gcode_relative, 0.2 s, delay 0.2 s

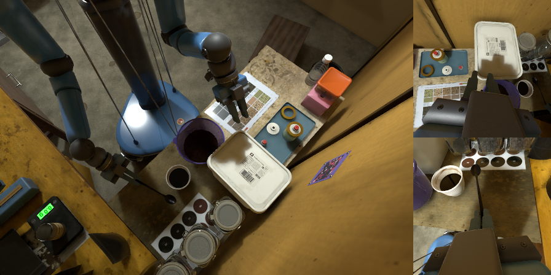R 511 -72 63, 51 51 -70, 71 -70 0, 8. L 452 331 279, 61 19 -77, 30 -95 0, 22. Base. Camera 719 146 952, -32 9 -94, 28 96 0

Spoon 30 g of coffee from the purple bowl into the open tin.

T1 G91 G1 X0.4 Y0.0 Z6.8 A0.0 B0.0 C0.0 S0.0
T2 G91 G1 X0.3 Y0.2 Z6.7
